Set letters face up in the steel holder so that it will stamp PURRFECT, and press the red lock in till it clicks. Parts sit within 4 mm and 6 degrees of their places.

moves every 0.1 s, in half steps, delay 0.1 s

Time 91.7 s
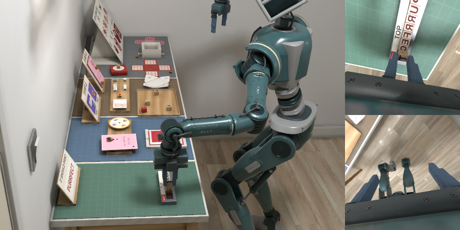C531 R563695788500600501548499588110e622655831 L507754561500600501599500513021e578701589

hold
hold
L500506502
L500514502
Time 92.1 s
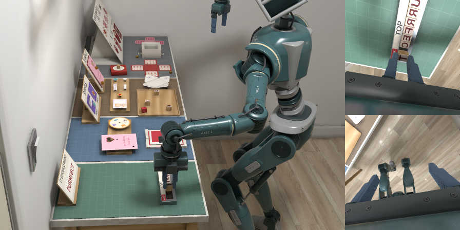C531 R563695788500600501548499588110e622655831 L507755560499600500599501511021e577701588

L500520502
L500522500
L500520500
L500516500
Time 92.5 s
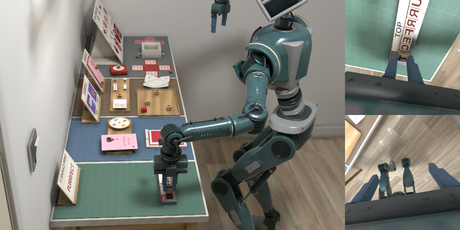C531 R563695788500600501548499588110e622655831 L507758560499600500599501511021e577702589

L498510500
L496508499
L494510501
L496512501
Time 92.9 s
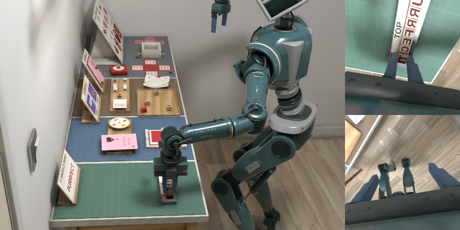C531 R563695788500600501548499588110e622655831 L507760560500600500599500511021e577702589

L495518503
L497524504
hold
L496512501
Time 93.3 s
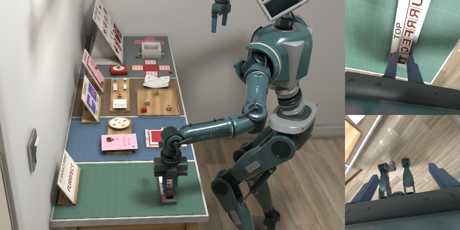C531 R563695788500600501548500588110e622655831 L507762560500600500599501511021e577702589

hold
hold
L495506503502500500512
hold
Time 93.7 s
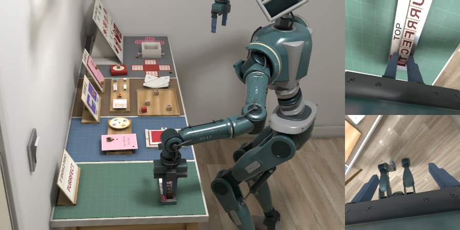C531 R563695788500600501548499588110e622655831 L507763560500600500599500511021e577702589

hold
L498500500
L500496500
L500480500
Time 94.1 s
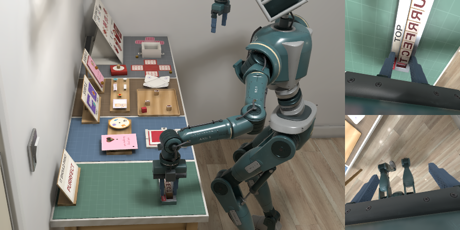C531 R563695788500600501548499588110e622655831 L507763561500600500599500511033e576703589

L499460506
L492448535500498500500
L487448567e510504500
L482458594500496500500
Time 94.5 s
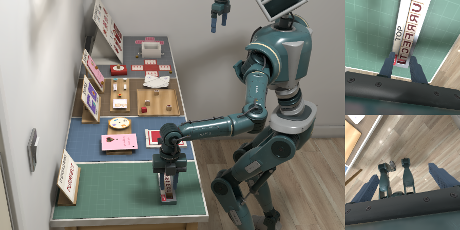C531 R563694788500600501548499588110e622655831 L506756563499600500599500511033e577701588

L478470606500494500500
L477484614500494500500
L475492615500494500500
L477496616500494500500e473494504
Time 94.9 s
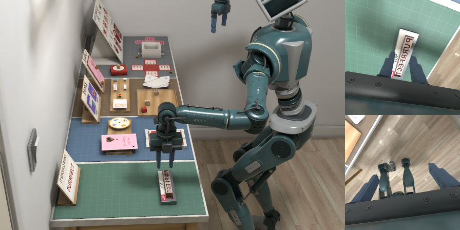C531 R563695788500600501548499588110e622655831 L502749584499600500599501515033e578702588

L477498616502494498500e463494506
L477500616502494498500e458490507
L475502613502494500500e450482510
L475500615e443474513
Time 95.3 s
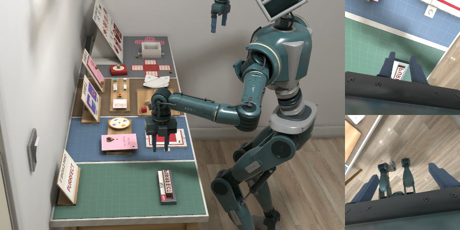C531 R563695788500600501548499588110e622655831 L497749608500600500598500519033e570700590

L477500616500494500500e436470518
L477500614500494500500
L477500614502494500500
L477500614502494500500
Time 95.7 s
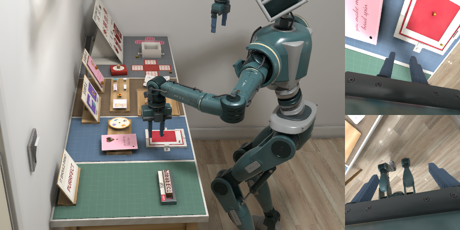C531 R563695788500600501548499588110e622655831 L492749632499600499597501523033e557694593

L477500616502494500500
L475500615502494500500
L475500613500494500500
L477498614500494500500e425458575
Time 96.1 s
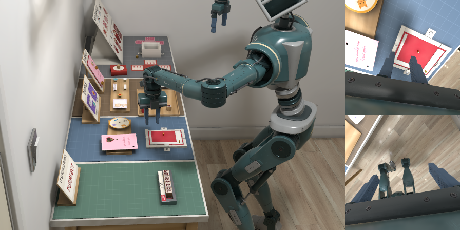C531 R563695788500600501548499588110e622655831 L488749656500600500596500527033e541685603

L477498614
L475500613502496502500
L477506614502494500500
L478512610
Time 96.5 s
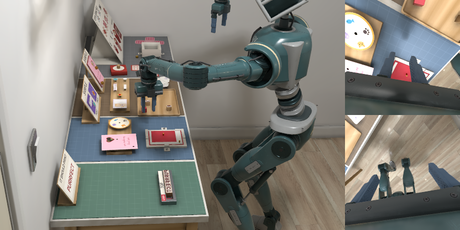C531 R563695788500600501548499588110e622655831 L483749680500600500595500531033e525677620

L478514606500496500500
L482514584
L488512559502498502500
L493508529
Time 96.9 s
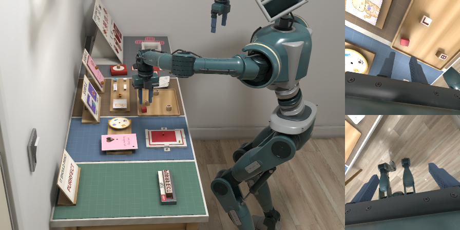C531 R563695788500600501548499588110e622655831 L479752702500600499594500533033e516677639

hold
L500500500500500500500
L500500498
L500502498
L499514496
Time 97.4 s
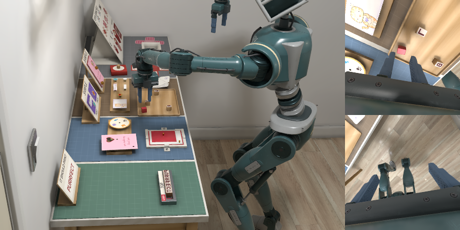C531 R563695788500600501548499588110e622655831 L478753706500600500594500534033e515677643

L499528492e500502498
L499534492
L499534496
L498530498
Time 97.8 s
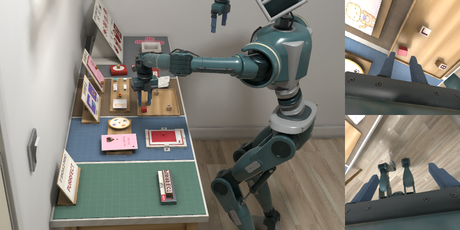C531 R563694788500600501548499588110e622655831 L478757704500600500594500534033e515678643

L500524498
L500514500
hold
hold
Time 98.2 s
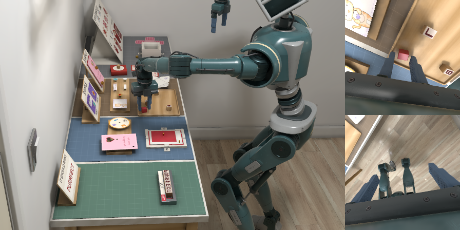C531 R563695788500600501548499588110e622655831 L478762704500600500594500534033e514681643

L500500500500500500480
hold
hold
hold
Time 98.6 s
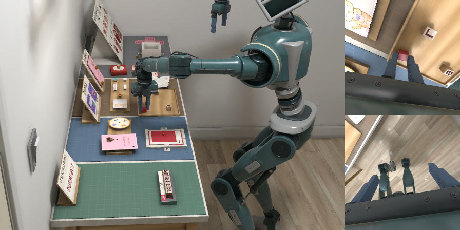C531 R563695788500600501548499588110e622655831 L478762704499600500594500534022e514681643

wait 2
L500482500500500500490
L501460496
L505442481500502500500
L509440455
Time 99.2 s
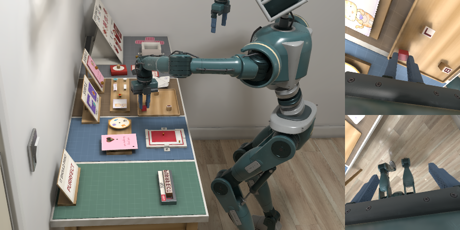C531 R563695788500600501548499588110e622655831 L478759704499600500594501534021e515679642

L517454424500504500500
L521474400500506498500e543494410
L522490390500506498500
L523496388
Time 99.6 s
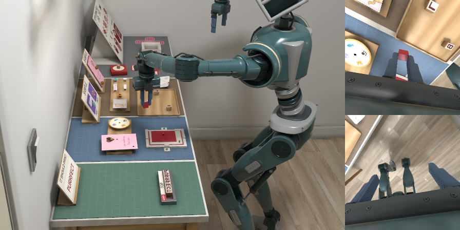C531 R563695788500600501548499588110e622655831 L481749690499600500595501531021e521676628

L523498388498504500500
L523500388498506500500
L523500388500506500500
L523500388500506500500
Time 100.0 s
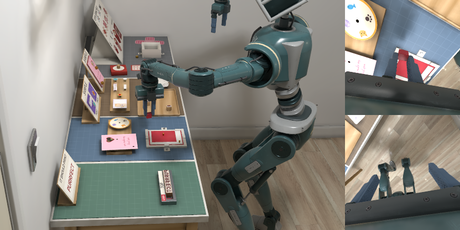C531 R563695788500600501548499588110e622655831 L485749666499600500596500528021e534681609

L522500390498506500500
L522500390498506500500
L523500388
L523502388500504500500e577544466
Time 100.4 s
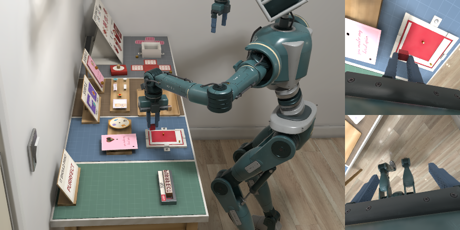C531 R563695788500600501548499588110e622655831 L490749643499600500597501524021e550689597

L523502388500506500500e569544475
L520500390498506500500e562538482
L523500388498504500500
L523500388498504500500
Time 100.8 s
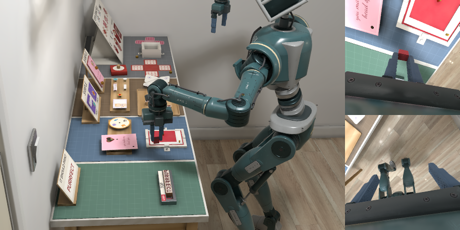C531 R563695788500600501548499588110e622655831 L494749620499600501598501520021e565698591

L523502388498506498500
L521500388e533514495
L523500388500506500500
L523502388
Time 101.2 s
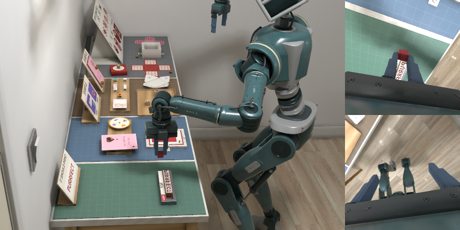C531 R563695788500600501548499588110e622655831 L499749596500600500599500517021e574702589

L523504388498506500500
L520510390
L520516394498504500500e498502502
L518522402500504502500
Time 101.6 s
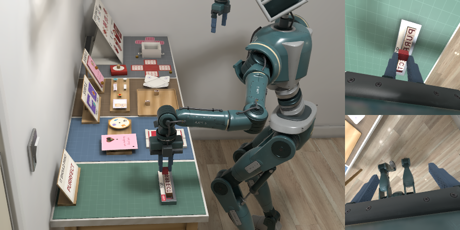C531 R563695788500600501548499588110e622655831 L504750573500600501599500513021e577701589

L515522421498504502500
L509518443
L503508470498502500500
hold
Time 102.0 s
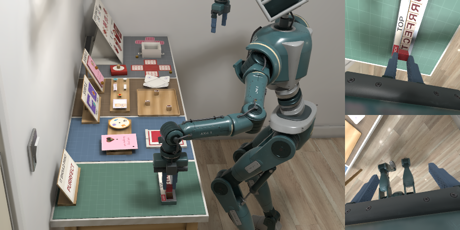C531 R563695788500600501548499588110e622655831 L507754556500600500599500511021e575701589

hold
hold
L500508500498500510500
L500516498499500518500
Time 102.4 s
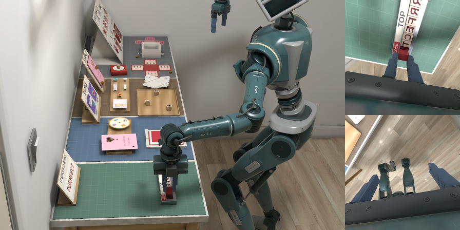C531 R563695788500600501548499588110e622655831 L507754555500600500599500511021e575701589

L502518498499500520500
L502516502499500516500
L501514506498500510500
L498512510
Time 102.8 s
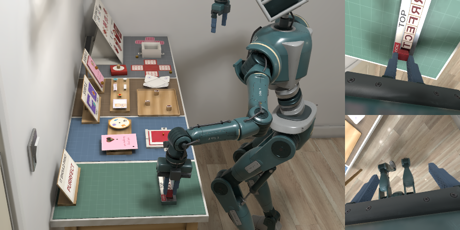C531 R563695788500600501548499588110e622655831 L507758555487599499599513510021e582705589

L499510508
L500510502
L502506500
L504506499
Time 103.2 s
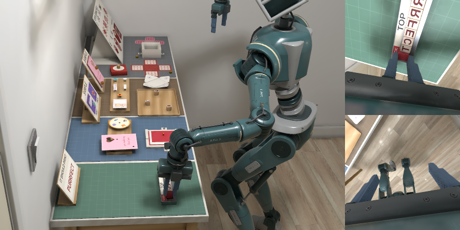C531 R563695788500600501548499588110e622655831 L507760556486599498598515510021e584706589

L502508498501500492500
L503510496503500482500
L501512494504500478500
L501516494504500478500
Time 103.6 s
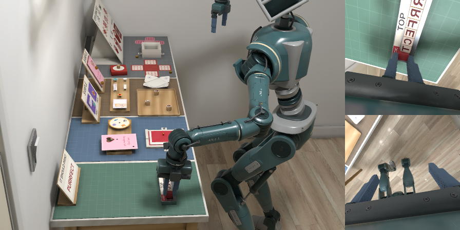C531 R563695788500600501548499588110e622655831 L507759556490599499599510510021e581705589

L503520494500498486500
L503522496
L503524494
hold
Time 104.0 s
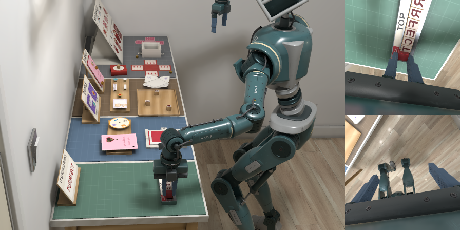C531 R563695789500600500548500588110e622655831 L507759556498600500599502511021e575702589

hold
hold
L503512494
L503502494
L503490494
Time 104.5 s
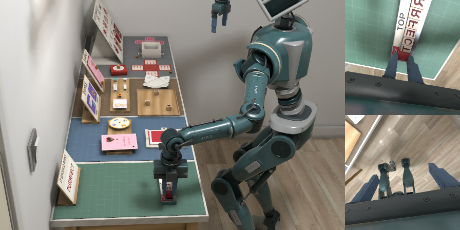C531 R563695789500600501548500588110e622655831 L507759556499600500599501511021e575702589

L502478498
L500472502
L500476500
hold
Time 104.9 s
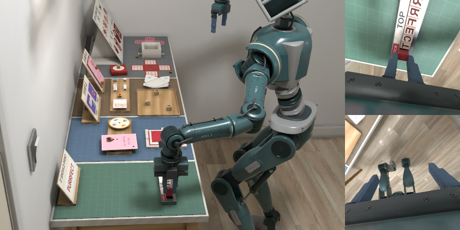C531 R563694788500600501548499588110e622655831 L507756555499600500599501511021e575701589

L500496500
hold
hold
L498508498499500508500
L499516496499500518500e534528502
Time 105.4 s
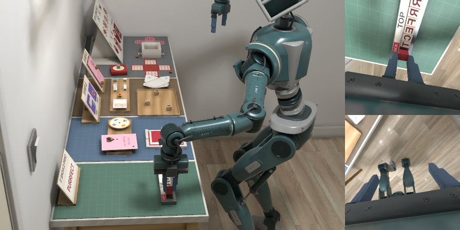C531 R563694788500600501548499588110e622655831 L507754555499600500599501511021e575701589

L503518496499500520500
L502516500499500518500
L499514506
L499514508
